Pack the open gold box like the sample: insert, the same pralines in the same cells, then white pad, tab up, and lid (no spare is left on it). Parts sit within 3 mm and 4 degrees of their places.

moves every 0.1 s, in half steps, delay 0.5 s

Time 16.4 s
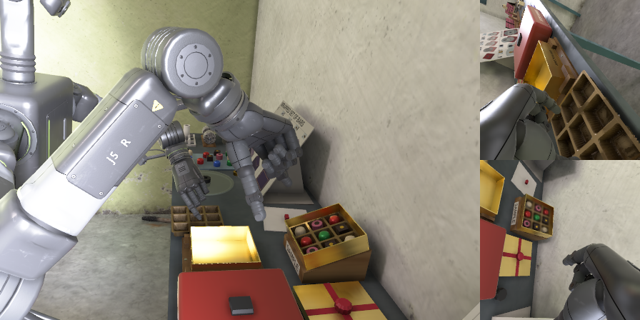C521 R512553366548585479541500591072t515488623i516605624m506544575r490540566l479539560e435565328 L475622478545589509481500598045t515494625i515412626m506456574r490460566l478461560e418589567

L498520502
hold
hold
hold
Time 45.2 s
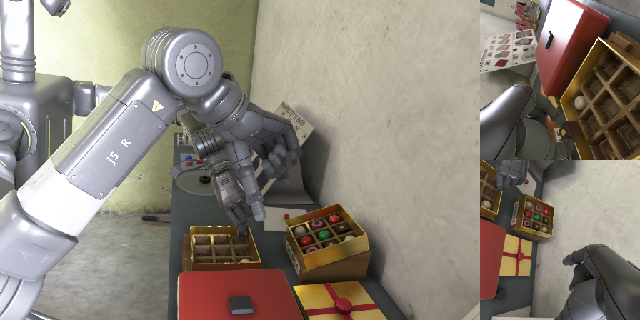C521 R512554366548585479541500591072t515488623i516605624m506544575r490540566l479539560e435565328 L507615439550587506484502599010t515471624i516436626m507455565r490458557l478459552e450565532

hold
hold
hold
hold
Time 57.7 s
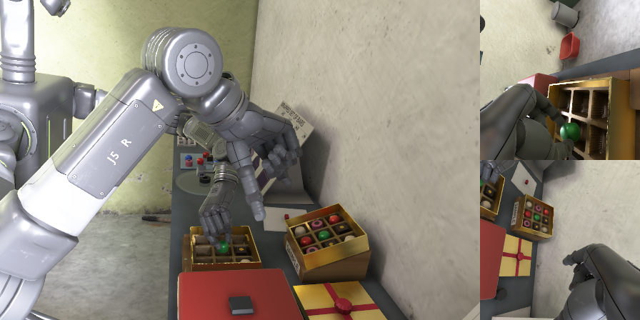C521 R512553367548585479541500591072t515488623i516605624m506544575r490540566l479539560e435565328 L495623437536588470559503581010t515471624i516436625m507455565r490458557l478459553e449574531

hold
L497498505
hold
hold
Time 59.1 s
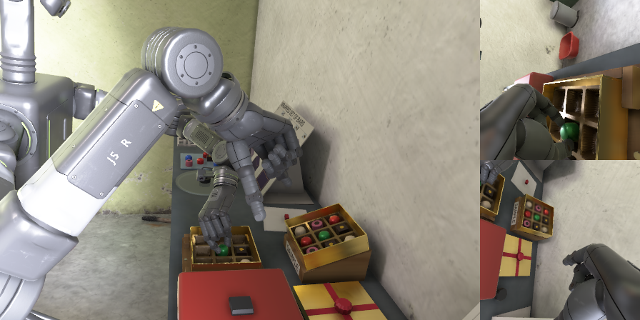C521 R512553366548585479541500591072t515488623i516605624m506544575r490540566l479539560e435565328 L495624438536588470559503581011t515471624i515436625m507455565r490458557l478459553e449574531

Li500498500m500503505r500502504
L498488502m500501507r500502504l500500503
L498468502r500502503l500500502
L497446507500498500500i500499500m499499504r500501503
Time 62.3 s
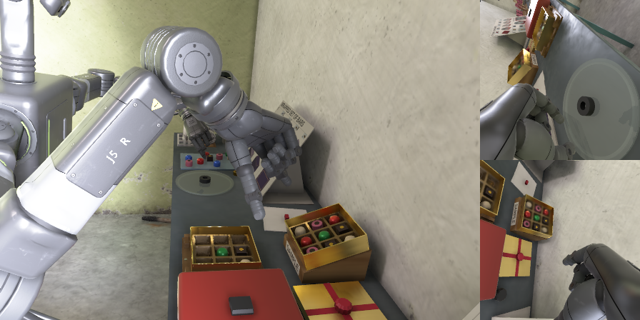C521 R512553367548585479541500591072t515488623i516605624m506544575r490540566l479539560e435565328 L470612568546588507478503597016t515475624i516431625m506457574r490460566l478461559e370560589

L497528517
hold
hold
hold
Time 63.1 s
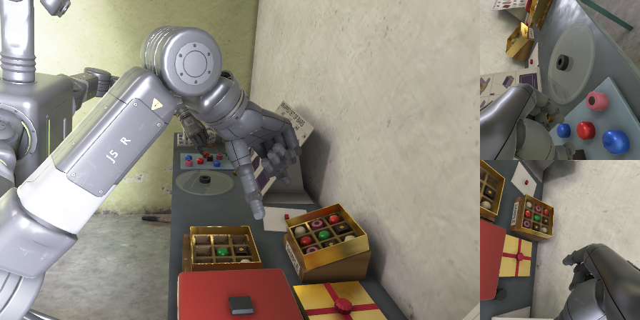C521 R512553367548585478541500591072t515488623i516605624m506544575r490540566l479539560e435565328 L466619591545588513468503595017t515475624i516431625m506457574r490460566l478461559e367560589

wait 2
L498514500t500501500i499499500
L498530500
L498540500
L500536498t500501500
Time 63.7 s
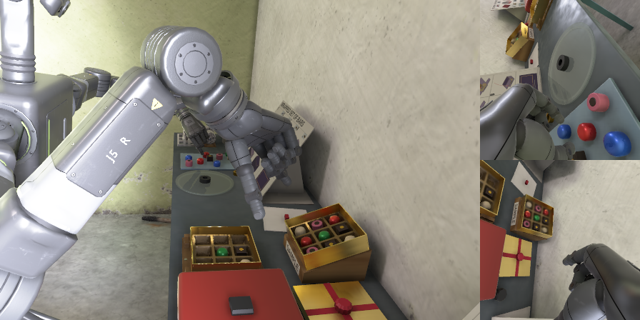C521 R512553367548585478541500591072t515488623i516605624m506544575r490540566l479539560e435565328 L466619590545588513468503595017t515475624i516431625m506457574r490460566l478461559e367560589

L500524498
hold
hold
hold
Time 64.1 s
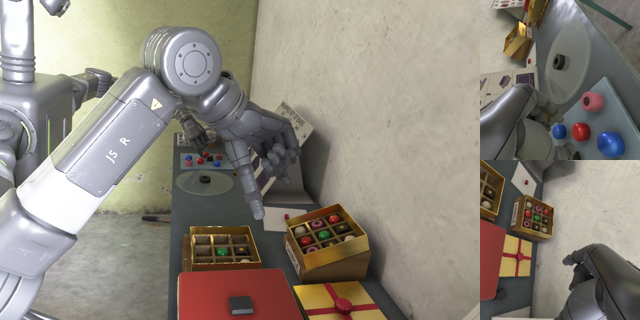C521 R512553367548585478541500591072t515488623i516605624m506544575r490540566l479539560e435565328 L466624591545588513468503595018t515476624i515430625m506457574r490460566l478461559e368561589

Lt500495500i500505500
hold
Lt500495500i500505500
Lt500495500i500506500
Lt500499500i500501500
Lt501496499i501505499m500500499r500500499
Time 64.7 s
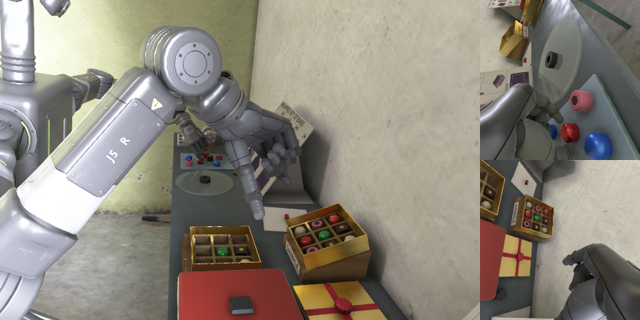C521 R512553367548585478541500591072t515488623i516605624m506544575r490540566l479539560e435565328 L466627590545588513468503595018t515477624i515430625m506457574r490460566l478461559e369562589

Lt501494498i501506498m500500497r500500497l501500497
Lt501492498i501508498
L500486500m500500497r500500497
L500462498m500500497r500500497l501499498
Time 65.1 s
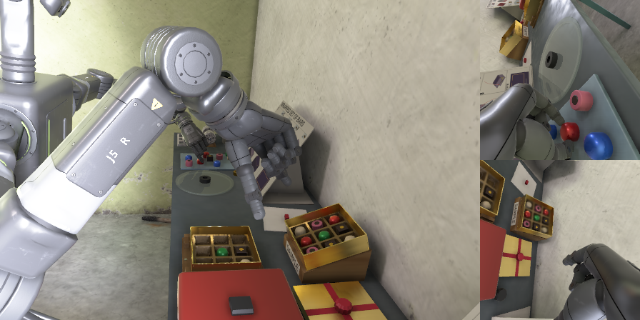C521 R512553367548585478541500591072t515488623i516605624m506544575r490540566l479539560e435565328 L466627590545588513468503595011t515472625i515435626m506457574r490460566l478461559e369562589

L501434485m500500497l500499498
L505418460500502500500t500492498i501507498m500500497r500500497l500500498
L508426427500504502500m500500497r500499498l500500498
L512454392m500500497r500499498l500499498
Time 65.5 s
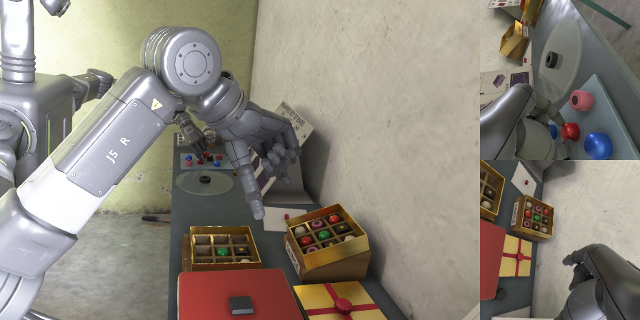C521 R512553367548585478541500591072t515488623i516605624m506544575r490540566l479539560e435565328 L466627590545588513468503595010t515471624i515436625m506457571r490460563l479461557e369562589

L515480369500504500500
L516494360
L515498358498506498500m500499499r500499499
L516498360
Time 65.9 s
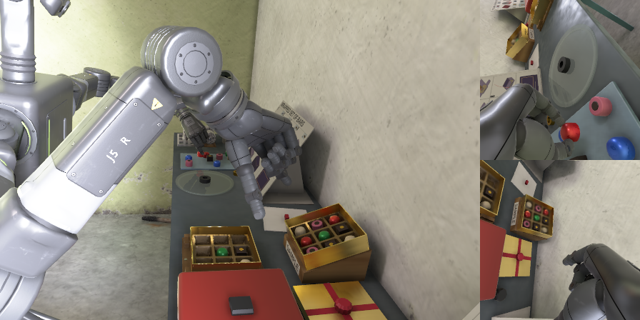C521 R512553367548585478541500591072t515488623i516605624m506544575r490540566l479539560e435565328 L467614586546588513468503595010t515471624i515436625m506456568r490460560l479460554e366559589

L516498362500506500500
L516498362e571512496
L516498362500504500500
L514498363498506500500
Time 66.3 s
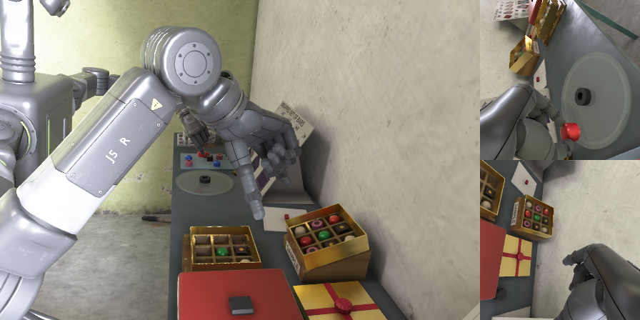C521 R512553367548585478541500591072t515488623i516605624m506544575r490540566l479539560e435565328 L470611560545588512471502596009t515471624i515436625m506456566r490459559l478459553e369560589

L514500361498506500500
L514498363498504500500
L516498360500504498500e618518457
L514498363500504498500
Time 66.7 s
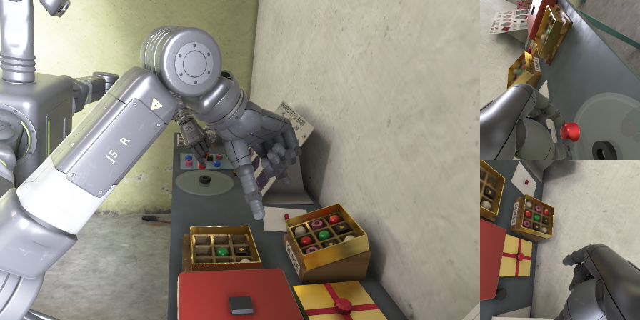C521 R512553367548585478541500591072t515488623i516605624m506544575r490540566l479539560e435565328 L473611532546588511474502597010t515471624i515436625m506455565r490458558l478459553e382563588

L514498363500504500500
L514498363498504500500
L514498363498504500500
L514498363500504498500
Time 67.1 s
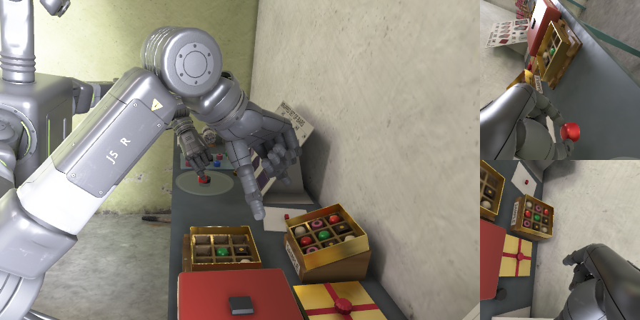C521 R512553367548585478541500591072t515488623i516605624m506544575r490540566l479539560e435565328 L476611504546589508477502597010t515471624i515436625m506455565r490458558l478459553e404568582

L514496363500504498500e593512390
L513496365500504498500e581506384
L511502378500504498500e564508390
L508514393498504500500e548514399
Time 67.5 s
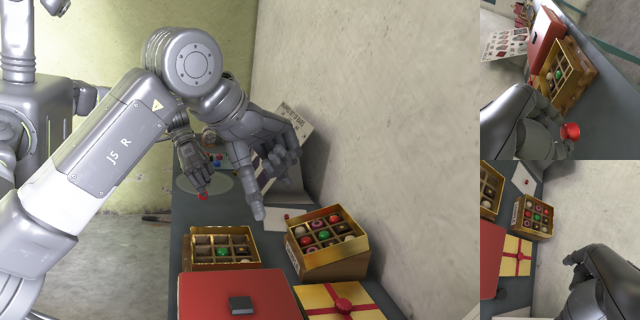C521 R512553367548585478541500591072t515488623i516605624m506544575r490540566l479539560e435565328 L479611476546589507481502598010t515471624i515436625m506455565r490458558l478459553e427572566

L506530426
L503544461t502492498r500499499
L500550488
L498546500
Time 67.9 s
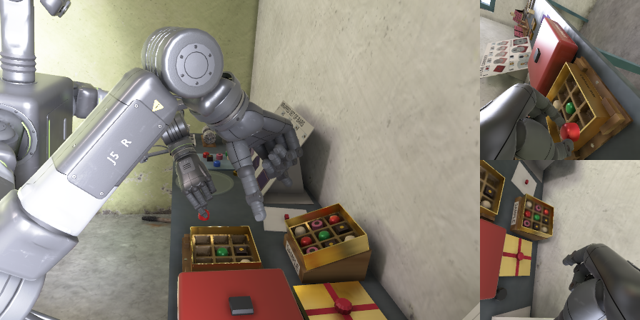C521 R512553366548585479541500591072t515488623i516605624m506544575r490540566l479539560e435565328 L482611449547588506483502599010t515471624i515436625m506455565r490458558l478459553e444574543

L498530502500500498500
hold
L498502500
hold
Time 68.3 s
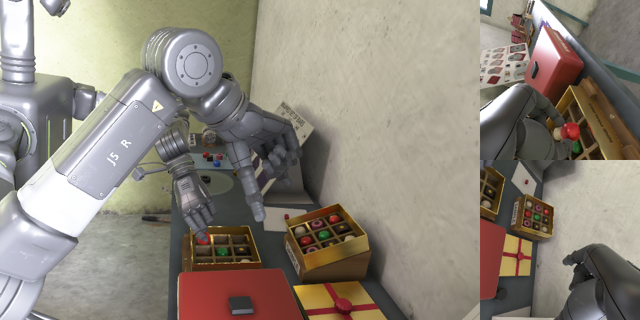C521 R512553366548585479541500591072t515488623i516605624m506544575r490540566l479539560e435565328 L484618435546589505484502599010t515471624i515436625m506455565r490458558l478459553e447580534

hold
hold
hold
L497496505
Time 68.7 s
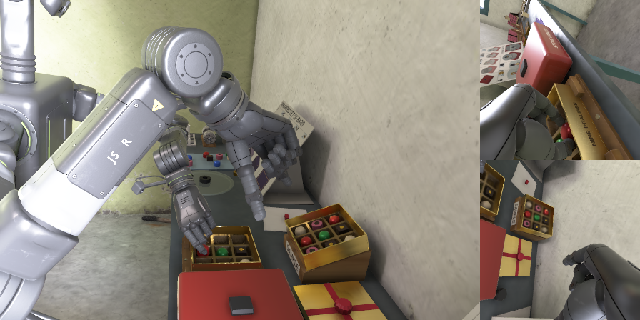C521 R512553367548585479541500591072t515488623i516605624m506544575r490540566l479539560e435565328 L484623435547588505484503599010t516471624i515436625m506455565r490458557l478459553e446582534

hold
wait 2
L498500502t500494499i501506499
Lt500498500i500502500
L498502502t500501500i500499500
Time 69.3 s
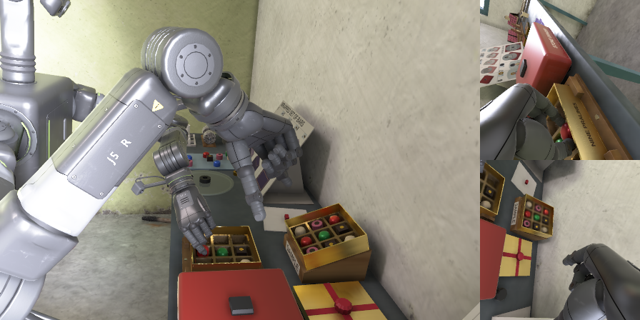C521 R512553366548585479541500591072t515488623i516605624m506544575r490540566l479539560e435565328 L484623435547588505484503599010t516471624i515436625m506455565r490458557l478459553e446583534

Lt500501500i500499500
Lt500502500i500498500
L498496502t500503500i500497500m500500501r500500501l500500501
L498494502i500497500m500502504r500502503l501502503
L498488500r500503504
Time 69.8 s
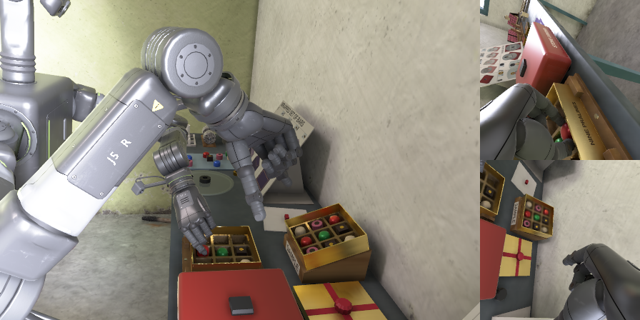C521 R512553366548585479541500591072t515488623i516605624m506544575r490540566l479539560e435565328 L484624435547588505484503599011t516472625i515435626m506455565r490458557l478459553e446583534

L496470501m500500503r500502504l501502503
L497448505m500500502r500502503l500501503
L495434527500492500500m500500502r500500502l500500502
L495434556500484500500m500500502r500500502l500500502
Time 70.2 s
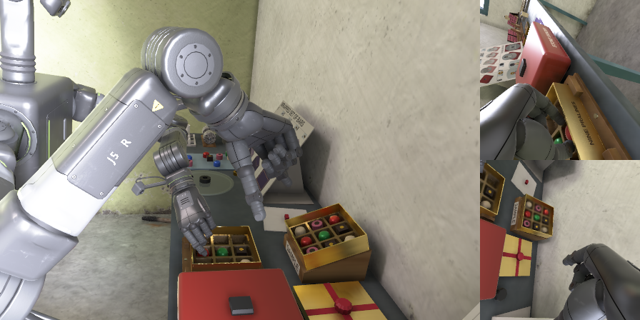C521 R512553366548585479541500591072t515488623i516605624m506544575r490540566l479539560e435565328 L484624435547588505484503599015t516474624i515432626m506456566r490458559l478459554e446583534

L490454594500480500500m500500502r500500502
L489476624500480500500m500500502l500500502e454480597
L488494639500480500500m500500502r500500502
L488498639500478500500m500500502
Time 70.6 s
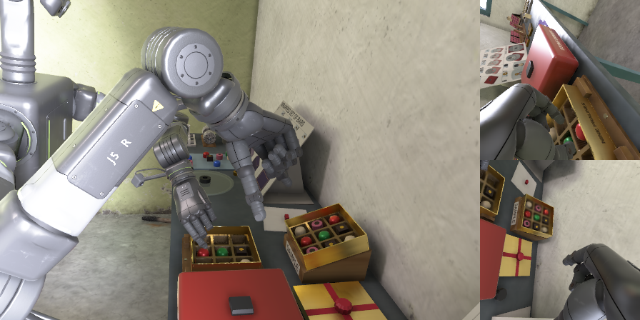C521 R512553366548585479541500591072t515488623i516605624m506544575r490540566l479539560e435565328 L484615437547588506483503598015t516475624i515431626m506457570r491461563l479462557e446578536

L488502637500474502500m500500502r500499501
L488502637500472502500m500499502
L488502639500472500500
L488500639502472500500e400482574
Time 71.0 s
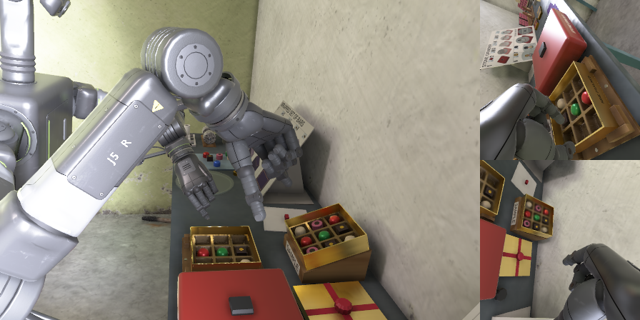C521 R512553367548585479541500591072t515488623i516605624m506544575r490540566l479539560e435565328 L482609459546588512469503595015t516475624i515431626m506457572r491461565l479461559e438574553

L488500639502472500500e397474567
L488500637500470500500e397474555
L488502639500470500500e395478545
L489502641500470500500e395474537
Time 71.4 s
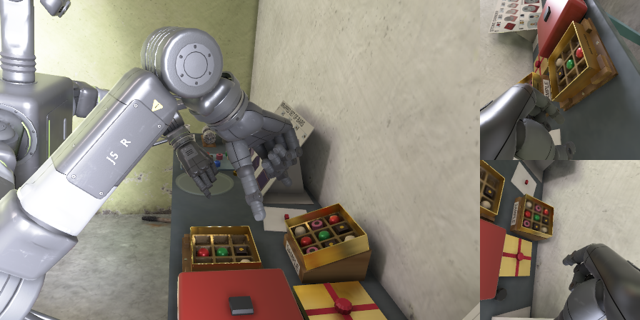C521 R512553366548585479541500591072t515488623i516605624m506544575r490540566l479539560e435565328 L480610487542588519453503588016t516475624i515431626m507457574r491460566l479461560e420573572

L490502638500470502500
L490502636500470500500
L490500636502470500500
L488502639502472500500
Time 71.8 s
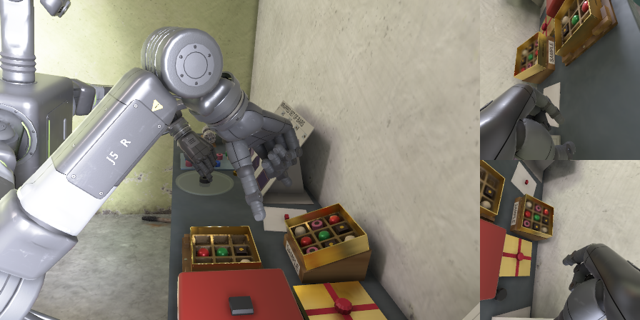C521 R512553367548585479541500591072t515488623i516605624m506544575r490540566l479539560e435565328 L478610515538588528436503576016t516475624i515431626m507456574r491460566l479461560e399569584

L490500638500472500500
L490500638500474500500
L490500638500474500500
L490502638502476500500
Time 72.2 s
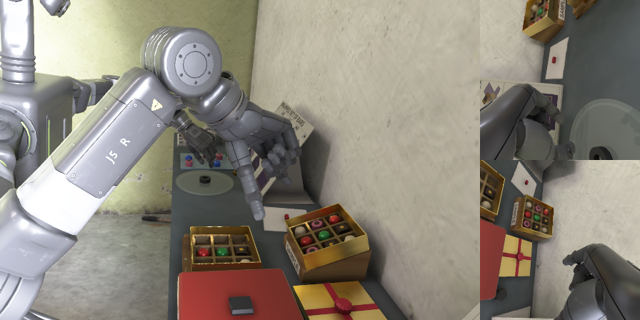C521 R512553367548585479541500591072t515488623i516605624m506544575r490540566l479539560e435565328 L476611543531588535421503562016t516475624i515431626m507456574r491460566l479461560e380564588

L490502636502478500500
L490504636500478500500
L491510624500482500500
L491518610502484500500t499500500
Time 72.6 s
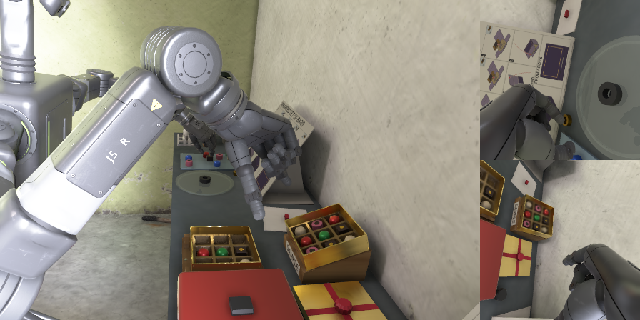C521 R512553367548585479541500591072t515488623i516605624m506544575r490540566l479539560e435565328 L473611571524589540411503546016t516475624i515431626m507456574r491460566l479461560e368560589

L494530574502490500500
L496536542
L499524515500498500500
hold
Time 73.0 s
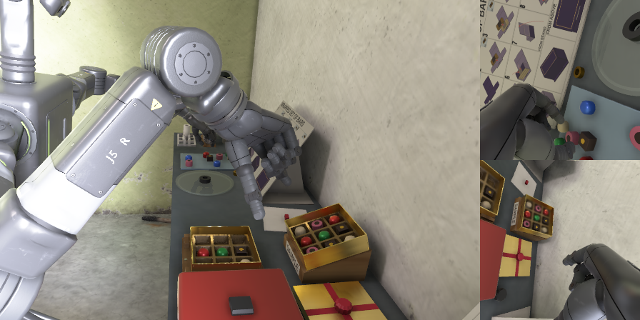C521 R512553367548585479541500591072t515488623i516605624m506544575r490540566l479539560e435565328 L472613598518589543405503532016t516475624i515431626m507456574r491460566l479461560e364559588

L500498498
hold
hold
hold
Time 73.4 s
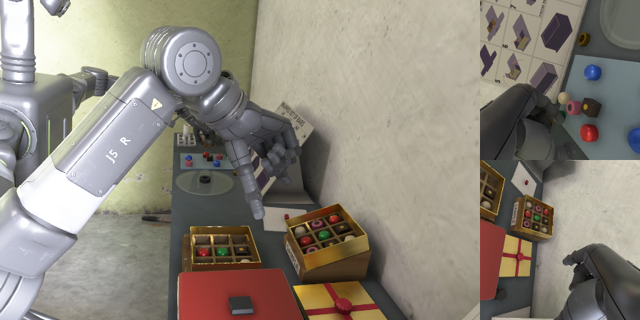C521 R512553367548585478541500591072t515488623i516605624m506544575r490540566l479539560e435565328 L471619609516588544404503528016t515475624i515431626m507456574r491460566l479461560e365560589

hold
L502498498
L501498496
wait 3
L498516500t500502500i499498500
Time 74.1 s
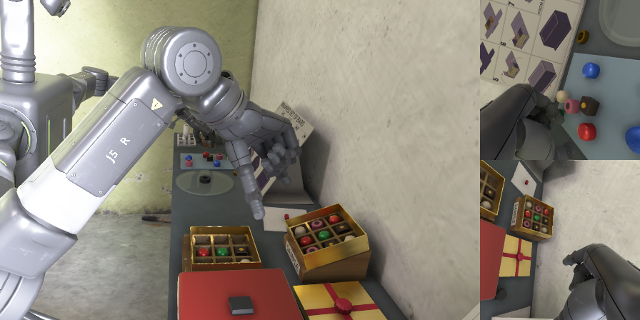C521 R512553367548585478541500591072t515488623i516605624m506544575r490540566l479539560e435565328 L471619609515588544404503528016t515475624i515431626m507456574r491460566l479461560e365560589

L498532500
L498542500
L500534500
L500520500
hold
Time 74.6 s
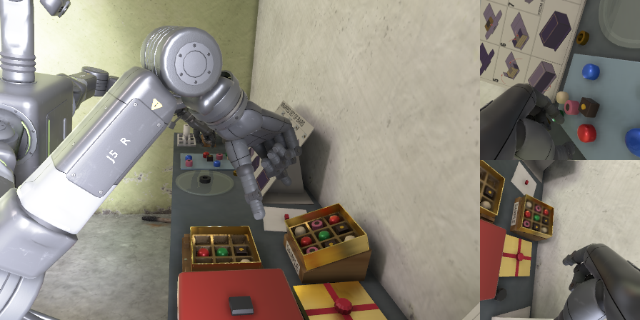C521 R512553367548585478541500591072t515488623i516605624m506544575r490540566l479539560e435565328 L471619609515588544404503528016t515475624i515431626m507456574r491460566l479461560e365560589

hold
hold
Lt500494500i500507500
hold
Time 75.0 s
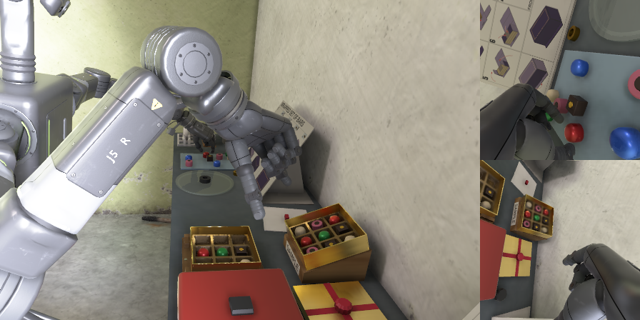C521 R512553367548585478541500591072t515488623i516605624m506544575r490540566l479539560e435565328 L471627609515588544404503528019t515477624i515430626m507456574r491460566l479461560e367561589

L500498498i500507500
Lt500495500i501507500
Lt501496499i501506498m500500499
Li501506498m500500497r499500498l500499498
L498486500t501495498r500500497l501500497
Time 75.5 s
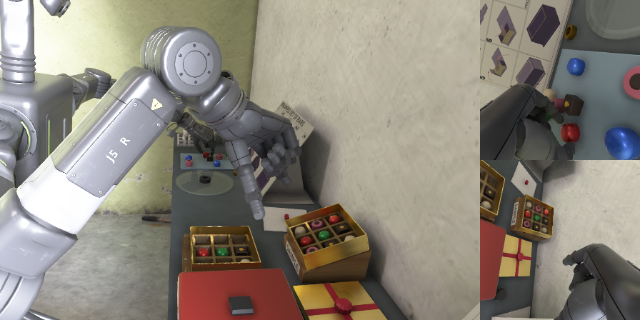C521 R512553367548585478541500591072t515488623i516605624m506544575r490540566l479539560e435565328 L471627609515588544404503528013t515473624i515434626m507456574r491460566l479461560e367561589

L498460500i501504499m500500497
L503434485500502500500m500500497r500500497l500500498
L510416455500504500500
L517426419500506500500
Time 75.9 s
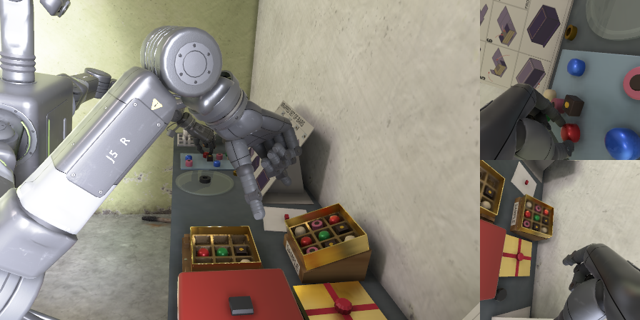C521 R512553367548585478541500591072t515488623i516605624m506544575r490540566l479539560e435565328 L471627609515588544404503528011t515473625i515437626m507456573r490460566l479461559e367561589

L523454388500508500500m500500498r500499498l500499498
L529484366500508502500i500505499
L532496359500508500500e551514502
L531500357500508500500e561514500
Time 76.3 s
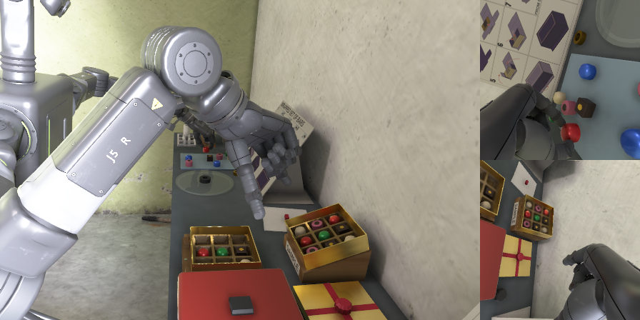C521 R512553367548585478541500591072t515488623i516605624m506544575r490540566l479539560e435565328 L471616606516588544404503529011t515472624i516437626m507456570r490460562l479461556e365560589

L532496359500510500500m500500499
L531500357500510500500t500493499i501507498r500499499
L530498360500510500500m500500499
L530500360500510500500m500500499l500499499
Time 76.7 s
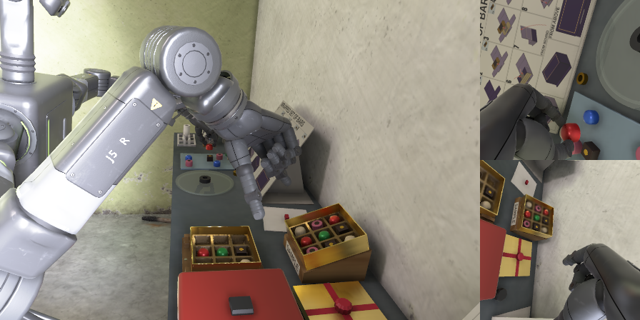C521 R512553367548585478541500591072t515488623i516605624m506544575r490540566l479539560e435565328 L477611581518588543406502534011t515472624i515437626m507456568r490459560l478460554e371561589

L530498360500510500500
L530498360498510500500e612522458
L528498360498510500500t501492498m500500499r499500499e612518448
L530498360500510500500i501507498e614518435
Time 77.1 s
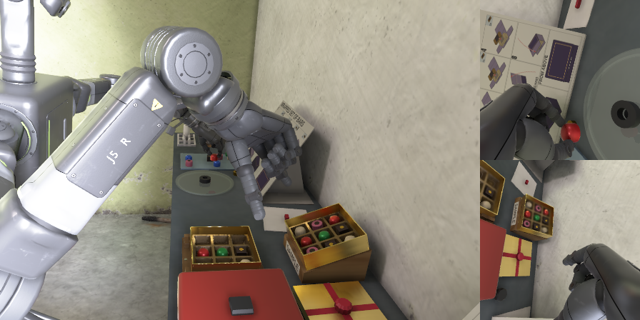C521 R512553367548585478541500591072t515488623i516605624m506544575r490540566l479539560e435565328 L483611553521588542408503540011t515472624i515437626m507456567r490458559l478460554e387566587

L528500360500510500500l501500499e611520423
L530498360500510498500m500500499e608516414
L528498362500510498500r500499499
L528498360500510498500
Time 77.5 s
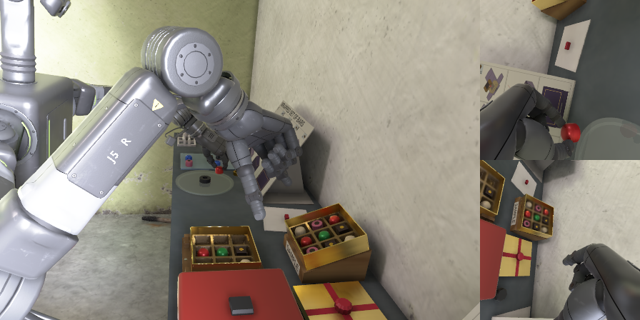C521 R512553367548585478541500591072t515488623i516605624m506544575r490540566l479539560e435565328 L489610524523588540411503546010t515472624i515437626m507456566r490458559l478459553e409571579

L528496362500510500500
L528496360500508500500e573500384
L528496362500508498500e564496380
L526502371500506498500e549498385
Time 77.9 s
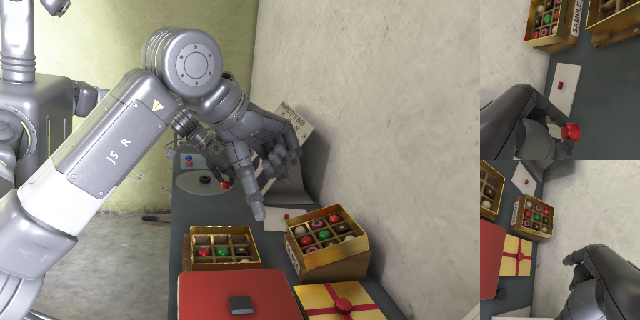C521 R512554367548585478541500591072t515488623i516605624m506544575r490540566l479539560e435565328 L496611496526588539415503552010t515472624i515437626m507456565r490458558l479459553e431574562

L523514388498506498500e535506397
L515528422e518514425
L506548458
L502554487
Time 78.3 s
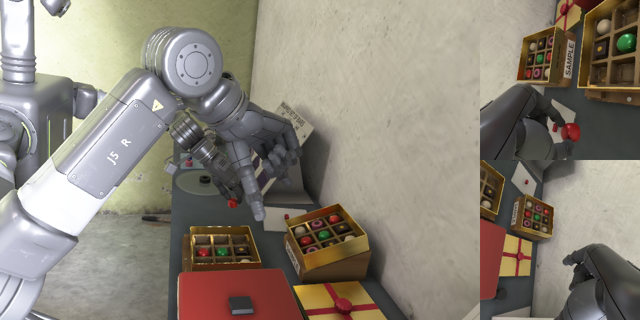C521 R512553366548585479541500591072t515488623i516605624m506544575r490540566l479539560e435565328 L502610468528588538418502557010t515471624i515437626m507456565r490458558l479459553e446575539

L500548500500502500500
L498532502
L498514500
hold
